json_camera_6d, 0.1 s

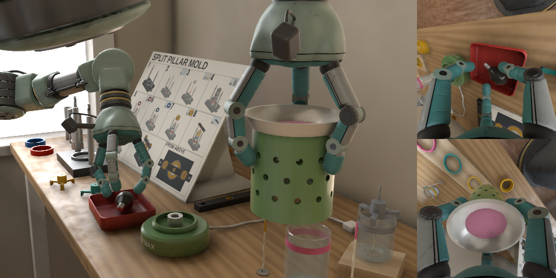R 87 12 499, -1 97 25, -69 -19 70, 80, tips 0 -47 146, 38 25 147, -44 26 147. L -162 88 885, 11 96 -27, -83 23 50, 50, tips 0 33 146, 29 -16 147, -28 -16 147. Base. Camera 368, 1 -97 -25
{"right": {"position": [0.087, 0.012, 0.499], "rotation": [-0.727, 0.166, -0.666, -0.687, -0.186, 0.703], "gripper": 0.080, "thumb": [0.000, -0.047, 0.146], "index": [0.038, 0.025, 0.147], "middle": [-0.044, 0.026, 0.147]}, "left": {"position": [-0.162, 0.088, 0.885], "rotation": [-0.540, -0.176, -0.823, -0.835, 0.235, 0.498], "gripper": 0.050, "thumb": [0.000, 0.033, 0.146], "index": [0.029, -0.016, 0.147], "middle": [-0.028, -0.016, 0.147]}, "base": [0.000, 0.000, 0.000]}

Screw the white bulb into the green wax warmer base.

{"right": {"position": [0.087, 0.010, 0.498], "rotation": [-0.727, 0.167, -0.666, -0.687, -0.186, 0.703], "gripper": 0.065, "thumb": [-0.001, -0.031, 0.143], "index": [0.005, 0.014, 0.137], "middle": [-0.008, 0.011, 0.136]}, "left": {"position": [-0.163, 0.060, 0.878], "rotation": [-0.540, -0.175, -0.823, -0.835, 0.235, 0.498], "gripper": 0.050, "thumb": [0.000, 0.034, 0.146], "index": [0.029, -0.016, 0.147], "middle": [-0.029, -0.016, 0.147]}, "base": [0.000, 0.000, 0.000]}
